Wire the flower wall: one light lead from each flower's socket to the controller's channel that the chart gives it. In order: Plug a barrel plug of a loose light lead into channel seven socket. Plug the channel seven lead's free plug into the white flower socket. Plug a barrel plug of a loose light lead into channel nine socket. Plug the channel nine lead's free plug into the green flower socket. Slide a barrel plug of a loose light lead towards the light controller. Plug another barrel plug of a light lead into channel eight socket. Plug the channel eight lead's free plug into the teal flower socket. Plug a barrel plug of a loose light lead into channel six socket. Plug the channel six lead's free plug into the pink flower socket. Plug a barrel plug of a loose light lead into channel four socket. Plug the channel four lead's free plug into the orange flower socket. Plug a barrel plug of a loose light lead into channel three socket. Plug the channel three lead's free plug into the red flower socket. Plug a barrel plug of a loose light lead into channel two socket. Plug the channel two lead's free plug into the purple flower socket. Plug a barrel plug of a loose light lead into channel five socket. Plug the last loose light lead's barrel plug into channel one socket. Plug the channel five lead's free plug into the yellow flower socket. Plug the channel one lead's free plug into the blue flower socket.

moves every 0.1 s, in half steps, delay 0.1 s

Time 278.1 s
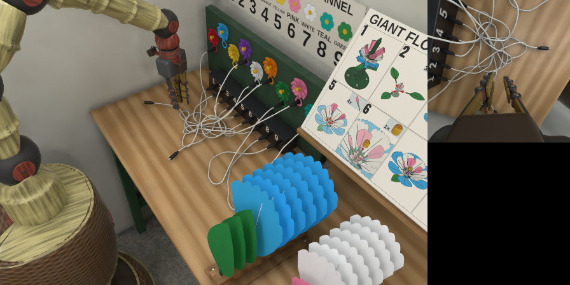C545 R465703509505600496431501427024e398577448

R493504420498598500500
R494506418498598500500
R494508418500598500500
R494508418500598500500
R494510418500596500500
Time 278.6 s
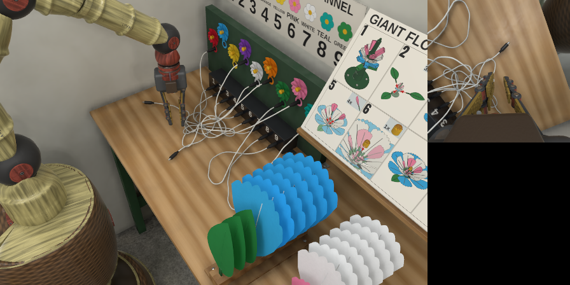C545 R464705489500600495400500505024e396575440

R493518424498588500500
R495530438498572500500
R496536456498550500500
R497534476500524498500
R498524490500508498500
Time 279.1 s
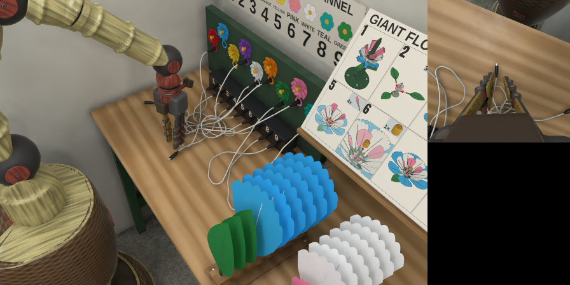C545 R463712474496600496422499562024e397576436

hold
hold
hold
hold
hold
hold
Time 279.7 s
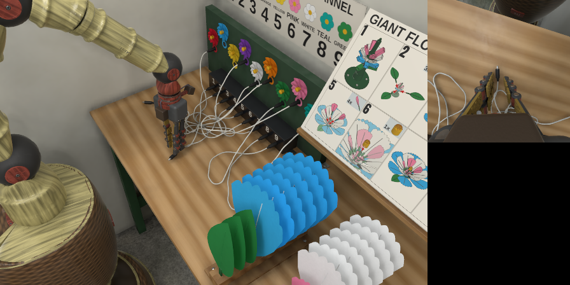C545 R463715474497600496422500563024e397576436

hold
R500498500
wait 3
R500514494
R500530492500502500500
R500534492
